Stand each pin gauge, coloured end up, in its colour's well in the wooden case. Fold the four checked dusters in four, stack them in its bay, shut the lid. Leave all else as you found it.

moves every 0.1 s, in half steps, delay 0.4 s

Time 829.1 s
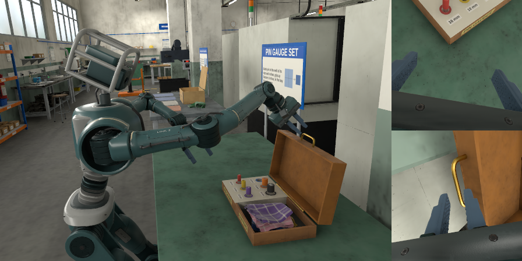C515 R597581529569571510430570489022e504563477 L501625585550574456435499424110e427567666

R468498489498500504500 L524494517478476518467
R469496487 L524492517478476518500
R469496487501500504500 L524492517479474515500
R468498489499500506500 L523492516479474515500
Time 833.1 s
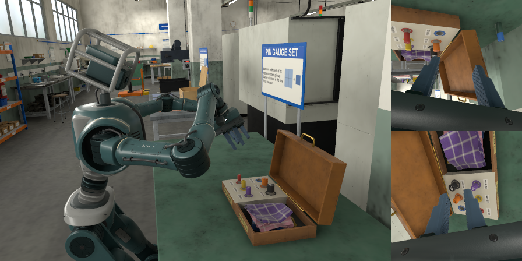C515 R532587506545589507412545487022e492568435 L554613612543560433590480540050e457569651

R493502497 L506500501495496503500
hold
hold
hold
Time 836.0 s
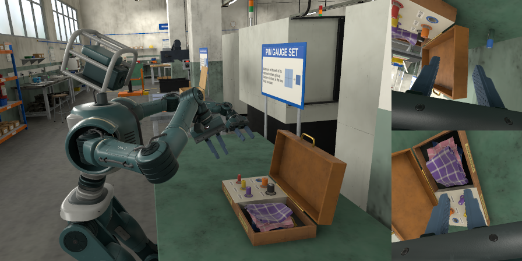C515 R517590492543590501410543499022e470567426 L559612614544557431584500554050e461569654

L487500534501492502500 B496505480
L484500536500492500500 B496505480
L484500536500492500500 B496505479
L484500536500492500500 B496505478
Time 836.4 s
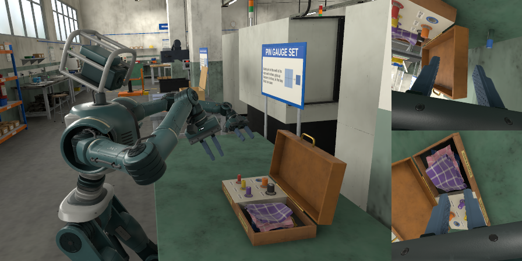C515 R512589488543590499410543504022e462567424 L559612615544557431584500554050e461569657

L485500538500490500500 B495506478
L483502539500490500500 B495506478
L483500541500490500500 B495506477
L483500541500492500500e473492517 B496506476
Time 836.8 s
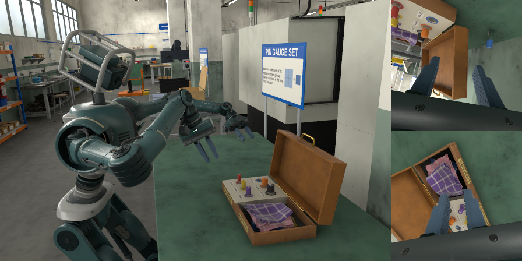C515 R507590483543590496410543509022e453567423 L559612615544557431584500554050e461569659

L483500541500492500500e471494518 B495506476
L483500541500490500500 B495506476
L481502543498490501500 B495506476
L481500543498490501500 B495506475
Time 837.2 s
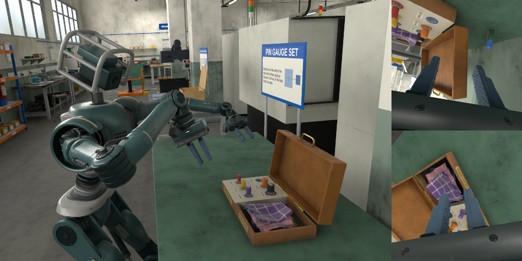C515 R501589479542590493411543515022e443567422 L559612615545557431584500554050e461568662

L481500543500490500500 B495506475
L481500543502490499500 B495506475
L481500543500490500500 B495507474
L481500543500490500500 B495507474
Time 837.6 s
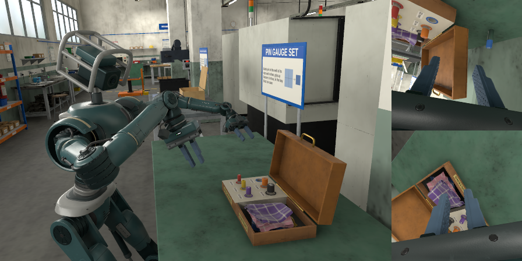C515 R495589474542590490412543522022e433567422 L559613615544557431584501554050e461569665

L482500544500490500500 B495507474
L480500545501490502500 B495506474
L480500545500490500500 B495506474
L481500543500488500500 B494507474
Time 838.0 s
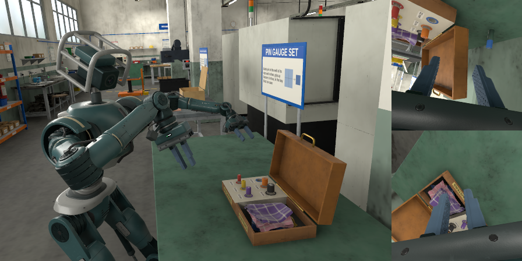C515 R488590470541590487414543528022e422567422 L559612615544557431584500554050e462570667

L482502544500488500500 B494507474
L480500545498490501500 B495507474
L480502545500490500500 B495506474
L481502543500490500500 B495506474
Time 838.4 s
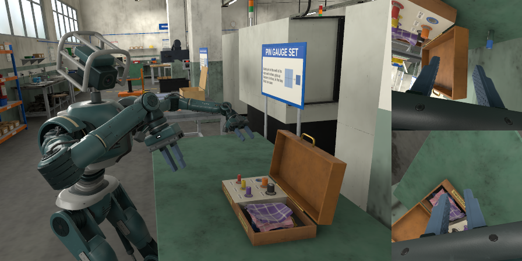C515 R479590466539590484417543536022e411567424 L559612615545557431584500554050e462572669

L479500544500490500500 B495507474
L479500544500490500500 B495507474
L482502544500490500500 B495507475
L481502543500490500500e463516514 B495506475
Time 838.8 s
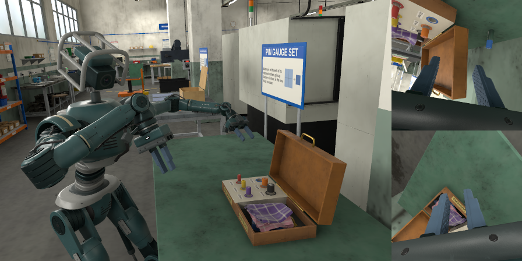C515 R473590463538590481419543541022e399567426 L559613615545557431584500554050e462574671

L481500543501490502500e463518514 B495506475
L483500541500490500500 B495506475
L483502541500490500500 B495506475
L483502541500490500500 B495506476
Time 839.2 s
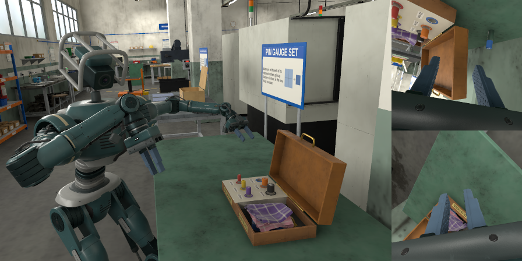C515 R464589461536590478423543548022e389567429 L559613615545557431584500554050e462577673

L481500540500490500500 B495506476
L481500540498490501500 B495506476
L483500541500492500500 B495506477
L483500539501492502500 B495506478
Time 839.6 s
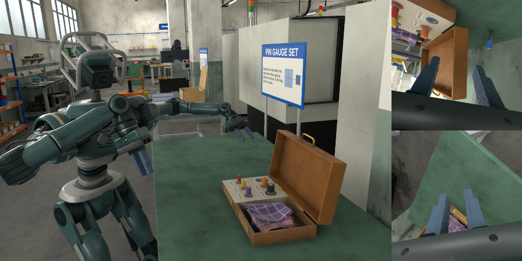C515 R457590459535590475426543553022e379567433 L559613615545557431584500555050e463579674

L485500538500492500500 B495506478
L485500538500490500500e465514510 B496506478
L484500536500490500500 B496505478
L485500535500492500500 B496505479
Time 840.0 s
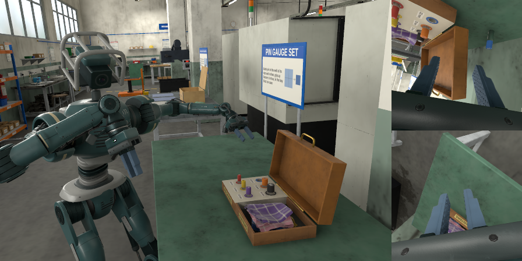C515 R449590458533590473430543558022e370567437 L559613616544557431584500554050e463580675

L485500535500492500500 B496505480
L485500535500492500500 B496505481
L486502532500494500500 B496505481
L487500531500494500500 B496505481
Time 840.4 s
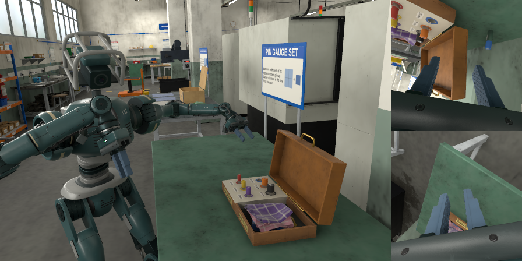C515 R441590457531590471435543563022e362567442 L559612615545557431584500555050e463582675

L487500531500492500500 B496505482
L486502529500492500500 B496504483
L487500526500494500500 B497504484
L488500525500494500500 B497504484
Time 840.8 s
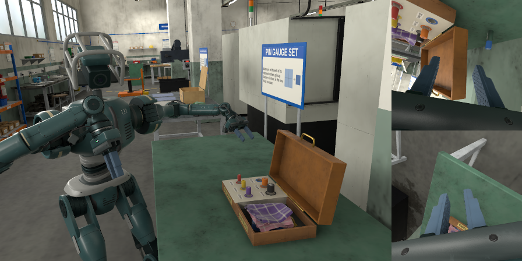C515 R436590457530590469438543566022e355567446 L559613616544557431584500554050e463583676

L491500526500494500500 B497504485
L491500526500494500500e481508504 B497503486
L490500524500496500500 B497503487
L489500520500496500500 B497503487
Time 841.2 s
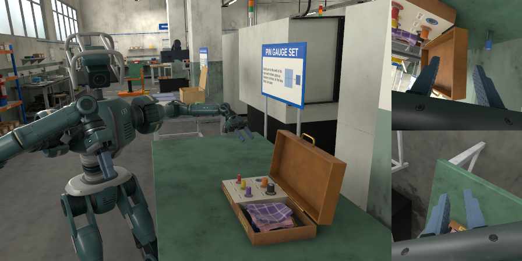C515 R430589457528590468441543569022e349567450 L559612616545557431584500555050e463583676

L491500519500494500500 B498503488
L492500520 B498503489
L493500517501496502500 B498503490
L493502517 B498503490
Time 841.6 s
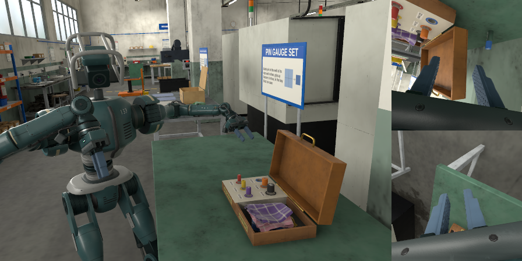C515 R425590458526590466444543571022e344567454 L559612616545557431584500554050e463584676

L494500516500496500500 B498502491
L496500512 B498502492
L495500511500496500500 B499502493
L495500511 B499501494
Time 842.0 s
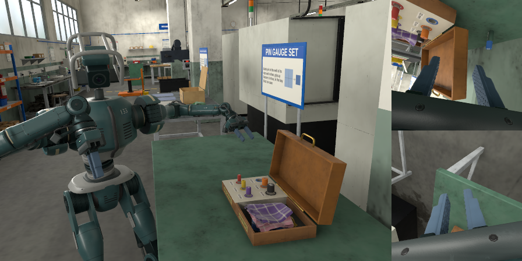C515 R422589458526590466446543573022e341567457 L559612616544558431584500555050e463584676

L496500508 B499501495
L497500507 B499501496
L499500506500498500500 B499501497
B500501498
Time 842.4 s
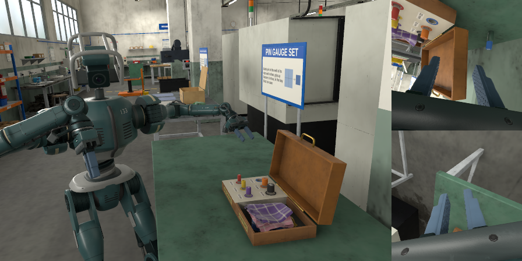C515 R420589458525590465448543574022e339567459 L559613616545558431584500555050e463584676

L497500502
hold
hold
hold
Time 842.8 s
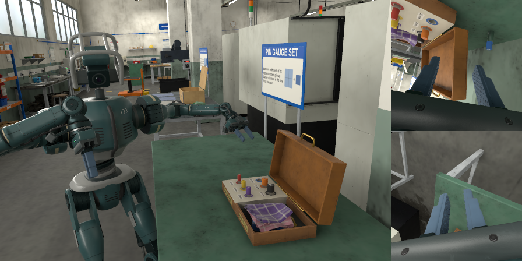C515 R418589459524590465449543575022e338567460 L559613616544558431584500555050e463584676

R500504500 L500504500
R500514500e500514500 L500514500e500514500
R500530500e500530500 L500530500e500532500
R500546500e500544500 L500544500e500544500
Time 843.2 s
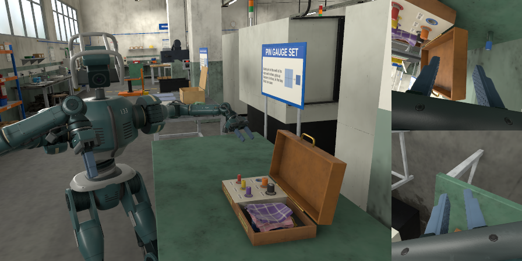C515 R419589458524590465449543575022e338567460 L559613616544558431584500555050e463584676

R500554500e497550500 L500554500e500546500
R500552500e498548501 L500552500e500546500
R500548500e500546500 L500548500e500546500
R500542500e500544500 L500542500e500544500
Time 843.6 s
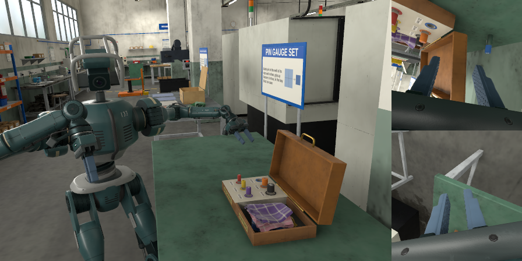C515 R419596458524590465449543575022e338572460 L559619616544558431584500555050e463589676

R500542500e500544500 L500542500e500544500
R500536500e503540500 L500538500e500542500
R500524500e503532500 L500526500e500534500
hold
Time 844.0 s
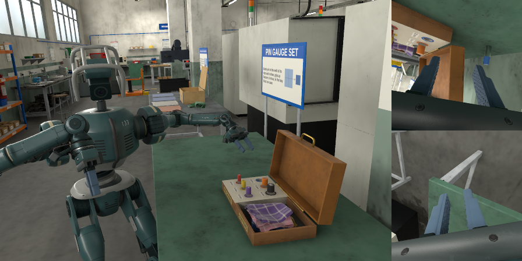C515 R419606458524590465449543575022e337582460 L559629616544558431584500555050e463599676

hold
hold
hold
hold
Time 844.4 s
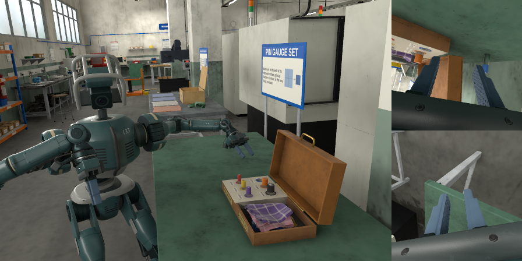C515 R419611458524590465449543575022e338589460 L559635616544558431584500555050e463606676

L528502495
L555502488
L568502486499500498500
L567502487499498498500
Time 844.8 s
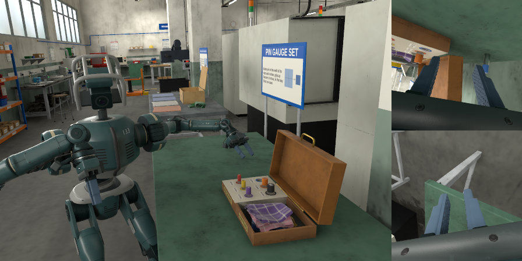C515 R419611458524590465449543575022e338589460 L559635616544558431584500555050e463606676

L567502487
L567502487
L567502487
L566502486499498498500
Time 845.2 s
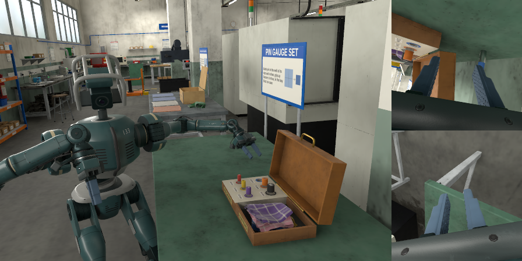C515 R418611458524590465449543575022e338589460 L572635613545557431584500555050e475605672

L566502486
L566504486
L562508474e558492454
L559512459e558490450
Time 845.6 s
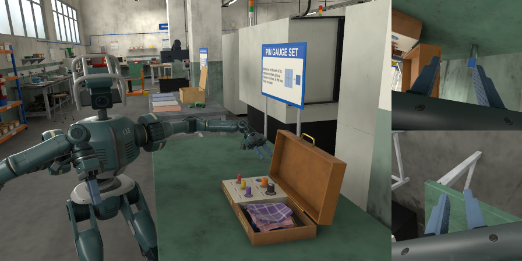C515 R418611458524590465449543575022e338589460 L586635610545557431583500555050e488604666

L556514451
L553514451
L554512452
L552512456499500498500
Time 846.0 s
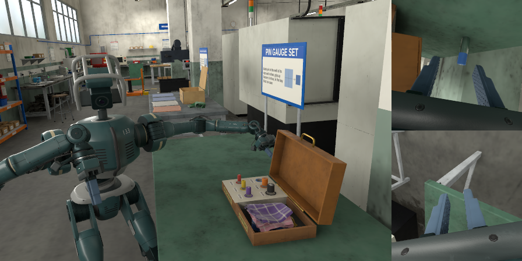C515 R418611458524590465449543575022e338589460 L599637604546556431583500555050e500602656

L534508472
hold
hold
L500500500
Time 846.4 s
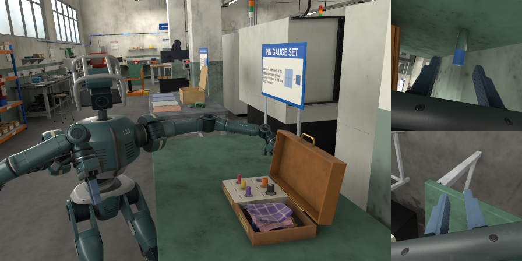C515 R418611458524590465449543575022e338589460 L610640594545556431583500555050e512595641

hold
hold
hold
L500504497
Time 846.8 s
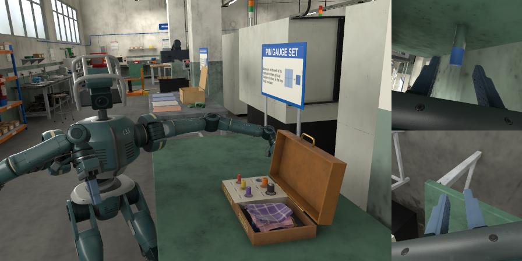C515 R419611458524590465449543575022e338589460 L612641593546556431583500555050e514595639

L504506495
L505508494502500499500
L506508491
L504508492
L505506494
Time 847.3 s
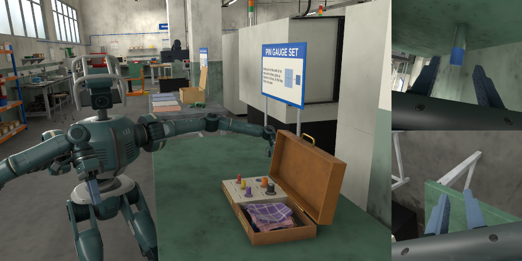C515 R418611458524590465449543575022e338589460 L612641592546556431583500555050e514594638

L505506494
L506508491
L504508492
L506506491
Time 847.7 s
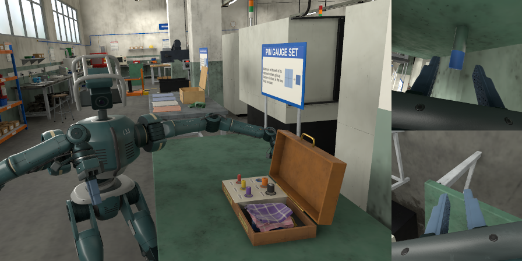C515 R419611458524590465449543575022e338589460 L613643591546556431583500556050e515594635

L506506491
L506508491
L504506492
L505506494
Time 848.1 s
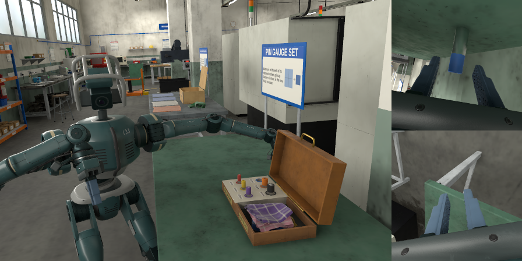C515 R419611458524590465449543575022e338589460 L614645589546556431583500556050e517594632

L507506493
L506506491
L506506491
L505506494
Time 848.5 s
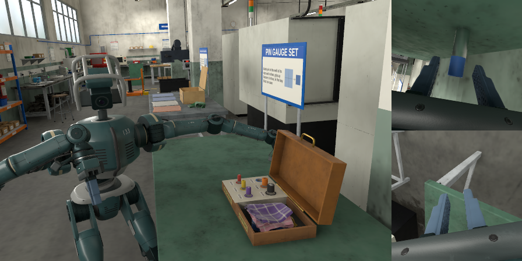C515 R419611458524590465449543575022e338589460 L615646587546556431583500556050e518595629

L506506491
L507506493
L504506492
hold
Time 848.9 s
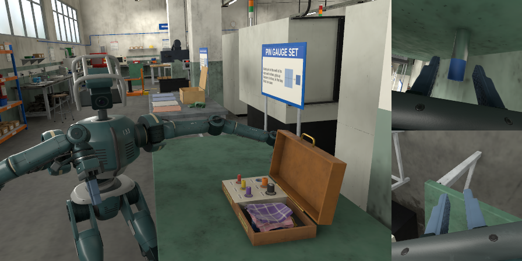C515 R418611458524590465449543575022e338589460 L617647586546556431583500556050e519596626

hold
hold
L501500502500500500460
L501500502500500500460
